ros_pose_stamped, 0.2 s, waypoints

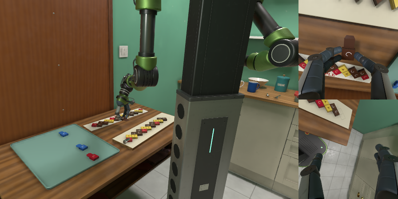R 202 -179 244, 56 0 -83, 72 -49 48, 126, tips 0 -75 146, 12 74 147, -12 74 147. L 353 277 72, 0 1 -100, -64 77 1, 28, tips 0 23 145, 12 -23 146, -12 -23 146. Base. Camera -774 474 570, 90 -30 -31, -30 -95 5
right_pose: {position: {x: 0.2021, y: -0.1786, z: 0.2444}, orientation: {x: 0.826, y: 0.481, z: 0.253, w: 0.146}}
right_gripper: {position: 0.1261}
right_thumb: {thumb_x: 0.0000, thumb_y: -0.0749, thumb_z: 0.1456}
right_index: {index_x: 0.0115, index_y: 0.0737, index_z: 0.1467}
right_middle: {middle_x: -0.0115, middle_y: 0.0737, middle_z: 0.1467}
left_pose: {position: {x: 0.3529, y: 0.2770, z: 0.0717}, orientation: {x: -0.340, y: 0.940, z: 0.005, w: 0.002}}
left_gripper: {position: 0.0284}
left_thumb: {thumb_x: 0.0000, thumb_y: 0.0225, thumb_z: 0.1448}
left_index: {index_x: 0.0115, index_y: -0.0229, index_z: 0.1463}
left_middle: {middle_x: -0.0115, middle_y: -0.0229, middle_z: 0.1463}
base: {forward: 0.0000, left: 0.0000, turn_left: 0.000}

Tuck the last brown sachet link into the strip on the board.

right_pose: {position: {x: 0.2023, y: -0.1785, z: 0.2444}, orientation: {x: 0.826, y: 0.481, z: 0.253, w: 0.145}}
right_index: {index_x: 0.0115, index_y: 0.0736, index_z: 0.1468}
right_middle: {middle_x: -0.0115, middle_y: 0.0736, middle_z: 0.1468}
left_pose: {position: {x: 0.3785, y: 0.1985, z: 0.0709}, orientation: {x: -0.240, y: 0.971, z: -0.001, w: 0.002}}
left_gripper: {position: 0.0137}
left_thumb: {thumb_x: 0.0000, thumb_y: 0.0178, thumb_z: 0.1435}
left_index: {index_x: 0.0115, index_y: -0.0188, index_z: 0.1454}
left_middle: {middle_x: -0.0115, middle_y: -0.0189, middle_z: 0.1454}
base: {forward: 0.0002, left: 0.0000, turn_left: 0.000}
